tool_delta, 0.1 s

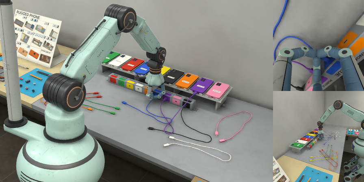R 86 997 1543, -3 100 -5, 55 5 84, 2, tips 0 -13 132, 7 -1 133, -7 -1 133. Base. Camera 1019, 0 53 85, 100 0 0

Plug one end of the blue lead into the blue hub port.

R500500499500500500499t500500499i502504499m498504499 B500500500
